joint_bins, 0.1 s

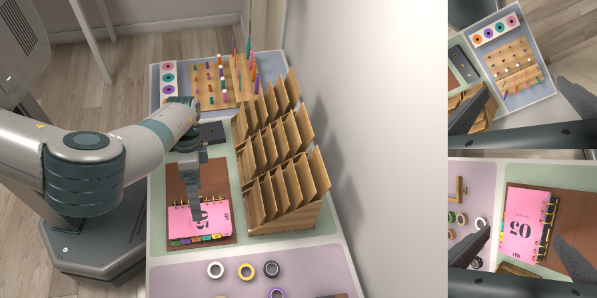R joints 93 17 -124 105 76 -80 75, 562 -157 89, 12 -39 -91, -26 87 -41, 118. L joints 116 68 -95 111 -74 104 -135, 503 420 421, 0 0 -100, 0 100 0, 128. Torso joints 776. Camera 745 -536 909, -14 55 -82, 98 18 -5

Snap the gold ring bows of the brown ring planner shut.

131 133 134 130 134 133 123 236 128 128 128 128 128 128 128 255 128
